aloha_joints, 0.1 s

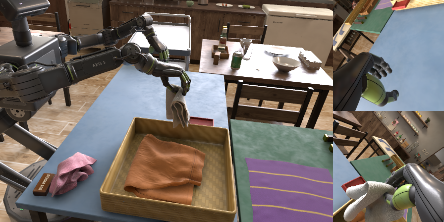R joints 114 35 -100 73 81 -45 23, 690 -167 237, 39 3 -92, 85 36 37, 6, tips 12 41 122, 21 61 125, 4 63 124, -12 58 122, -28 59 109. L joints 83 58 -56 90 87 -82 -2, 538 299 150, -1 1 -100, -84 54 1, 41, tips 15 -19 124, 21 -75 125, 4 -75 125, -12 -76 122, -28 -77 109. Torso joints 243. Base. Camera 733 -1009 667, -8 85 -52, 99 13 5
[1.453, 1.007, -0.978, 1.572, 1.519, -1.428, -0.042, 0.43, 0.015, -0.019, 0.124, 0.021, -0.075, 0.125, 0.004, -0.075, 0.125, -0.012, -0.076, 0.122, -0.028, -0.077, 0.109, 1.984, 0.617, -1.738, 1.279, 1.415, -0.789, 0.394, 0.06, 0.012, 0.041, 0.122, 0.021, 0.061, 0.125, 0.004, 0.063, 0.124, -0.012, 0.058, 0.122, -0.028, 0.059, 0.109, 0.243, 0.000, 0.000, 0.000]

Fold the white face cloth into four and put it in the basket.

[1.454, 1.006, -0.978, 1.572, 1.519, -1.428, -0.041, 0.43, 0.015, -0.019, 0.124, 0.021, -0.075, 0.125, 0.004, -0.075, 0.125, -0.012, -0.075, 0.122, -0.028, -0.077, 0.109, 1.977, 0.661, -1.750, 1.292, 1.315, -0.758, 0.487, 0.00, 0.016, 0.052, 0.117, 0.021, 0.053, 0.123, 0.004, 0.059, 0.123, -0.012, 0.058, 0.122, -0.028, 0.059, 0.109, 0.243, 0.000, 0.000, 0.000]
